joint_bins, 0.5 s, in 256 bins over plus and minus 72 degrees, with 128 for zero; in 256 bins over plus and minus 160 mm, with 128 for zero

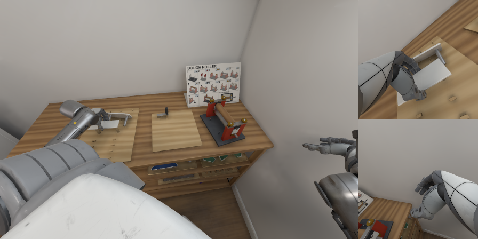R joints 27 35 -30 140 6 -101 111, 587 -186 308, 50 50 -70, 70 -71 -1, 50, tips 13 18 134, 25 84 135, 6 84 136, -11 84 132. L joints -35 43 33 114 38 -66 30, 271 723 89, -3 -2 -100, -75 -66 4, 54, tips 12 -13 134, 25 -83 135, 6 -84 135, -12 -83 132. Torso joints 850. Base. Head 36 47. Camera 117 49 688, 55 40 -73, 59 -81 0

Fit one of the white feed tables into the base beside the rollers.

128 128 128 128 128 128 128 122 128 128 128 128 128 128 128 128 128 128 128 128 127 129 129 129 129 127 128 93 128 122 126 128 133 127 128 132 128 128 129 128 128 128 128 128 128 128
